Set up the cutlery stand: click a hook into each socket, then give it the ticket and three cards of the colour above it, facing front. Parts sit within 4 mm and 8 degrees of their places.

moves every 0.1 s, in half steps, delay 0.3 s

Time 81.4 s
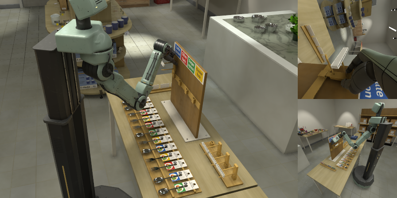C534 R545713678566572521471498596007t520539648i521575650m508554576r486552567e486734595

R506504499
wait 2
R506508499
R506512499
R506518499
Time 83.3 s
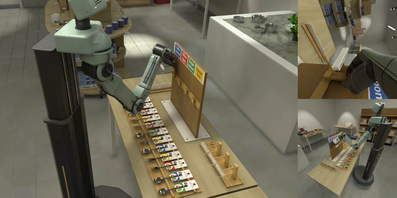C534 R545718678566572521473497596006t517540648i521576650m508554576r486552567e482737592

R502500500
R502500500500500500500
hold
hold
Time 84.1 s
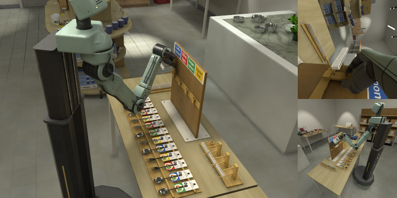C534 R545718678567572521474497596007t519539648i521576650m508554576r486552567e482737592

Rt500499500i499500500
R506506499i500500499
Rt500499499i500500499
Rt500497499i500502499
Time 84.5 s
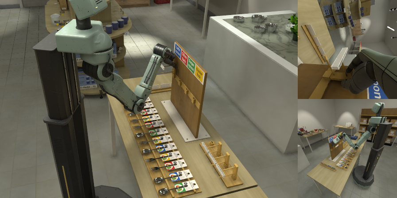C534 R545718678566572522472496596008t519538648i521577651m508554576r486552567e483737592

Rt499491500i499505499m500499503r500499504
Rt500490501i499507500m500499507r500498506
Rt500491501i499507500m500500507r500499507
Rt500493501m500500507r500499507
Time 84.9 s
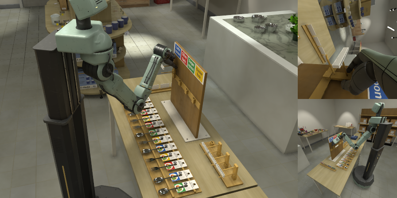C534 R545718678566572522472496596011t519537647i521579650m508554576r486552567e483737592

R502494502498500500500t499500500i499502500m500499508r500499507
R502486502498498498500t500514498i501489498m500499504r500499503
R500474502498498496500t502531492i504473493m500500499r500500498
R500468500498498496500t504542484i507461485m500500496
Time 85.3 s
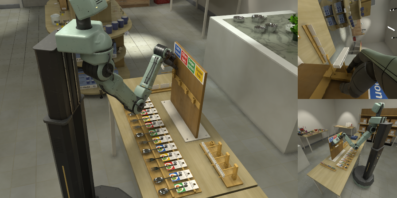C534 R545718678565572522472496596023t520527648i520584649m508553584r486550575e483737592

R498470500498498496500t503532487i505470488m500500496r500500497
R498480500t502526491i504475491m500500496r500500497
R498492500500500498500t500518494i500482494m500500496r500500497
R500500498t499520493i497480493m500500496r500501497
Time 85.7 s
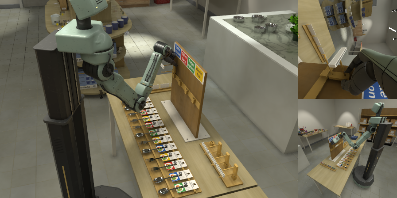C534 R545714678567571522470499596007t521538647i521576648m508553586r487549576e485735594

R500502498t502520493i502480493m500500496r500501497
Rt503514496i502486496m500500496r500501497
Rm500500497r500501497
Rm500501498r500501497
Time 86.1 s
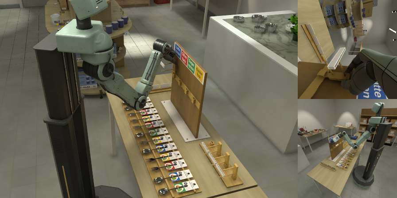C534 R545711678568570522470499595007t520538647i521576648m508553580r487549572e485734595

Rt502518495i503483495r500501498
hold
R500502500
R500504500
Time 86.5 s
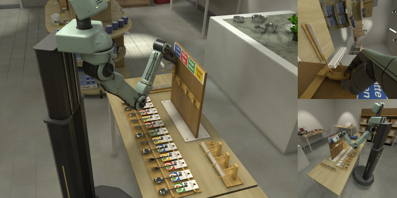C534 R545712678568571522470500595008t521538647i521576649m508553576r486551568e485734595

R500510500
R500514498
R500516498
R500516500
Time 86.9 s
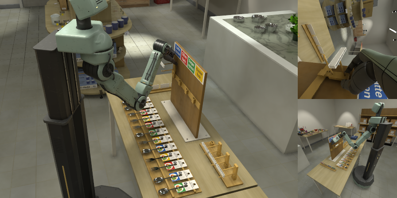C534 R545712678568571522470499595008t521538648i522577649m508553576r486552567e485734595

R500512500
R500506500
hold
hold
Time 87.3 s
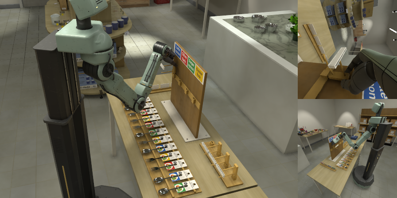C534 R545715678567571522470499595008t521538648i522577649m508554576r486552567e484736594

R500496500
R500490500
R500482500
R500476498
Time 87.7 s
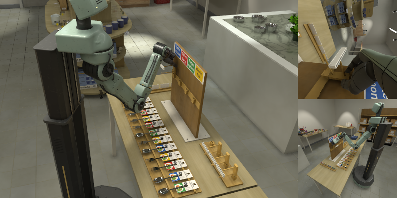C534 R545716678568571522470499595008t521538648i522577649m508554576r486552567e483736593

R500478498
R500486500
hold
hold
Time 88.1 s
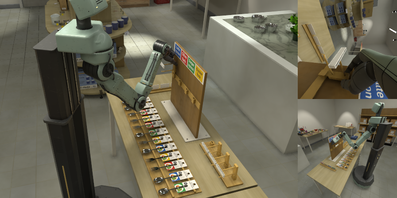C534 R545712678568570522470499595008t521538648i522577649m508554576r486552567e485735595

hold
R500502500
R500504500498498500500
hold
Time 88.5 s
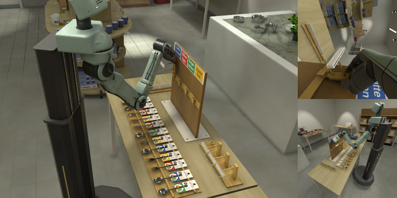C534 R545711678568571522470500595008t521538648i522577649m508554576r486552567e485734596

R500504500500500500500t504519494i502480494
R500506500t504524492i503476492
R500510500t505528489i504472489
R502516500t506532487i506468487
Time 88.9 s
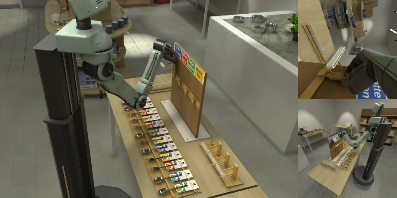C534 R545711678567571522469500595008t520538648i522577649m508554576r486552567e486734596

R502524500t507536484i507465484
R502532500t507540481i508461481
R502538502t506540481
R506540503
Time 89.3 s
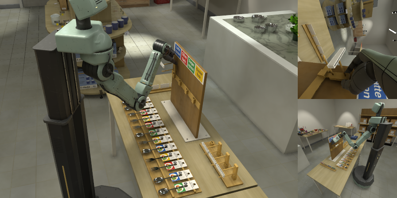C534 R545712678568570522470499595007t520539648i521576649m508553576r486552567e485734595

R508538503t509539482
R510536503
Rt511536483i507462482
R510528501t511533486i507465485
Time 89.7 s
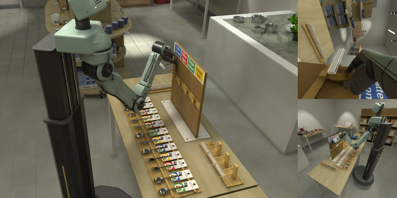C534 R544713678568569523469498595005t513541646i521577649m508554576r486552567e484736594

R510520501t511531487i506467486
R510506503t511530488i506468487
R510494503i506469487
R508490501t509529489
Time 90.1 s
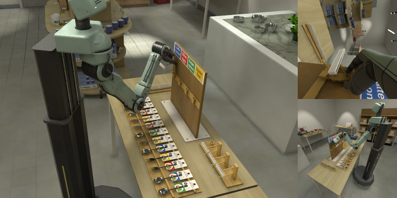C534 R544713678568569523469498595006t512540646i521577649m508554576r486552567e483736593

R506488499t507529489i506470488
Rt505529489
Rt504529488
Rt506526490
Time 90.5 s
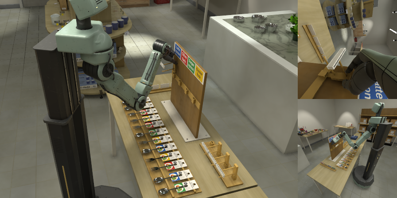C534 R545712678567571522470500595007t517539647i521577649m508554576r486552567e485735595

Rt509522492i487475489
Rt508516495i487482493
Rt503506498i498491497
Rt500503499i513494499
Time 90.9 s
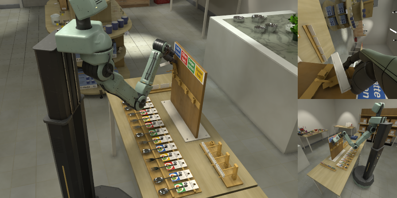C534 R544711678567571521470500595000t513545645i538572649m508554576r486552567e485734596

hold
hold
Ri501496499
Rt500498501i495499500m500499504r500499503
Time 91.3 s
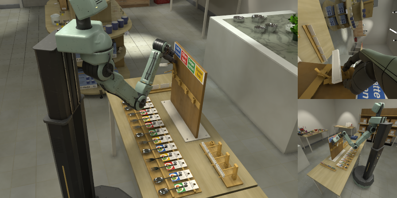C534 R544711678568571522470500595003t515543646i537576650m508554576r486552567e485734596

Rt502495502i488501500m500499507r500499506
Rt503494502i487501500r500498506
Ri491498499m500500504
R504500500i496497499
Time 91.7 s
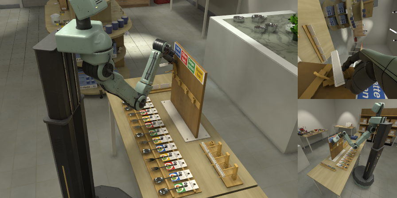C534 R544711678568571522470500595003t515543646i537577651m508553578r487551569e485734596

Rt499499500i497496499
Rt502500501i497496499m499500506r500499506
Rt502513497i498486496m500500504r500499504
Rt503530489i502472489m500500499r500500499
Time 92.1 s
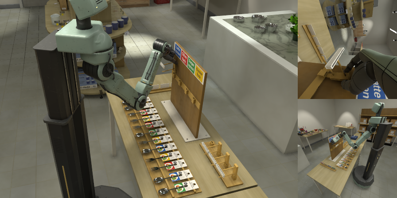C534 R545711678567571522470500595009t519537648i525578651m508552584r487549574e485734596

Rt505544479i506459480
Ri507459479m500500496r500500496
Rt504543480m500500496r500500497
R500498500502502502500i507458479m500500496r500501497
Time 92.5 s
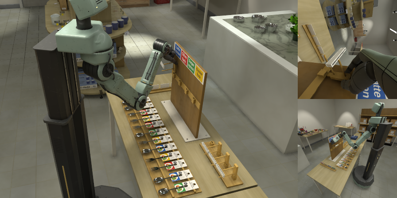C534 R545711678567571521470500595007t520538648i521576650m508552586r487549576e485734596

R500496496503502506500m500500496r500501497
R499496494505502508500
R499496494505504508500m500500497r500501497
R500498496505504506500
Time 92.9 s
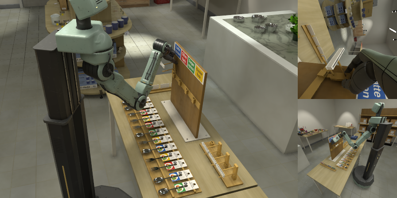C534 R545711678567571521471499596006t517540648i522576650m508552581r486549572e485734596

R500498498502502504500t510538483i506461481m500501497r500501498
Rt510532487i505467485r500501498
Rt510525491i503474490m500501497r500501497
Rt509518495i502481494m500501498r500501498
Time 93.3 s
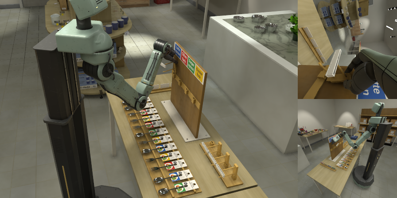C534 R544711677564574522473494596005t512540647i522576650m508553577r486550569e486734595

Rm500501499
Rt503510497i501490497
Rt497501500i499500500m500499501r500500501
R498500500502500502500m500499501
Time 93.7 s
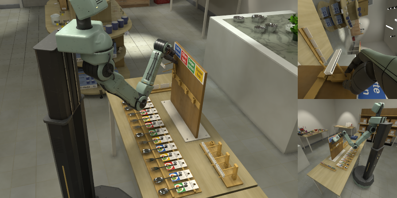C534 R544711677563574522473494596007t515539648i521576650m508554574r486552566e486734595

R498500500502502502500
R498500500t500502499
R498500500500502502500
R498500500i501498500
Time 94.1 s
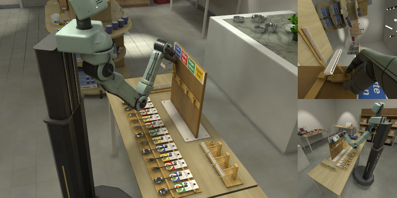C534 R544711677563574523473493596009t513537648i521578650m508553575r486552567e486734595

R498500500502502502500i501498499
R498502500502502502500t500503499
R498500500
R498500500t507502500m500499513r500497512
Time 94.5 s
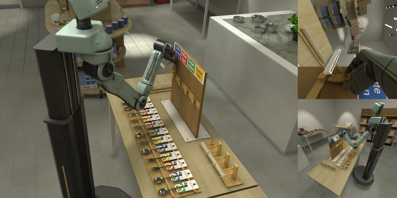C534 R544711677562575522475493596009t513537648i521578650m508553575r486552567e486734595

Rt508510498i501488497m500499512r500497511
Rt507521494i503478493m500500506r500499505
Rt504531488i505469488m500500497r500500497
Rt503530489i505471489
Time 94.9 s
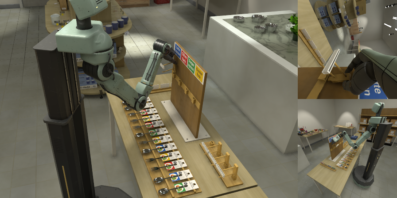C534 R543711677562575522476492597009t516537648i521578650m508552582r487549573e486734595

Rt503527490i502474490m500500496r500500497
Rt506520493i496480492m500500496r500501497
R500500500500500498500t509516496i496484495r500501497
R500500500500500496500t509512497i498488496m500500497r500501497
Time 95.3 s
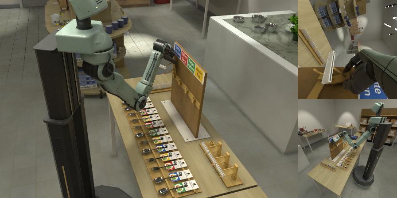C534 R543711677562575522476492597004t513540647i529574650m508552582r487549573e485734595

R500500500501500490500t507510498i500491497m500501497r500501497
R500500500503500486500t503508498i500493498
R500502500502500484500t501506499i500495499m500502498r500501498
R502502500502500482500t501508498i501492498r500501499
